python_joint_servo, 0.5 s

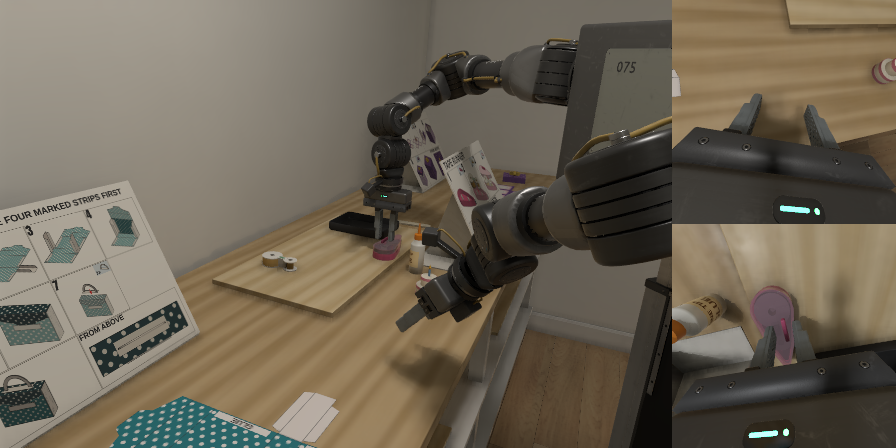R joints 96 93 -125 113 -64 -12 -116, 277 -572 63, 0 -1 -100, 69 -72 1, 24. L joints 79 5 -116 109 -26 -37 106, 423 -115 81, 26 -60 -76, -92 -40 0, 60. Torso joints 786. Base. Camera 825 586 491, -32 -90 -30, -94 33 4
right.servo_j([1.680, 1.617, -2.175, 1.979, -1.111, -0.203, -2.021])
right.gripper.move(0.024)
left.servo_j([1.387, 0.089, -2.023, 1.896, -0.453, -0.646, 1.846])
left.gripper.move(0.060)
torso.move(0.786)
base.move(0.000, 0.000, 0.000)

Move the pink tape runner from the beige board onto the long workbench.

right.servo_j([1.665, 1.614, -2.188, 1.967, -1.074, -0.204, -2.027])
right.gripper.move(0.000)
left.servo_j([1.387, 0.089, -2.023, 1.895, -0.452, -0.645, 1.846])
